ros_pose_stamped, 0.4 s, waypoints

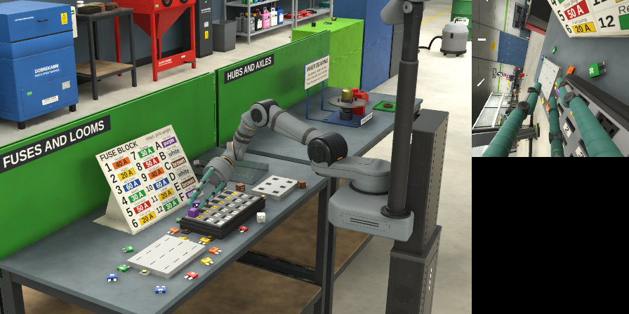R 644 165 916, 6 94 -34, 85 -23 -47, 40. Base. Camera -466 2002 1875, 43 -83 -35, -89 -46 0
pose: {position: {x: 0.6444, y: 0.1648, z: 0.9157}, orientation: {x: -0.723, y: -0.386, z: -0.301, w: 0.488}}
gripper: {position: 0.0395}
base: {forward: 0.0000, left: 0.0000, turn_left: 0.000}

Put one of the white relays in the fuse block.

pose: {position: {x: 0.6543, y: 0.0799, z: 0.9257}, orientation: {x: -0.732, y: -0.504, z: -0.307, w: 0.340}}
gripper: {position: 0.0000}
base: {forward: -0.0001, left: -0.0006, turn_left: 0.001}
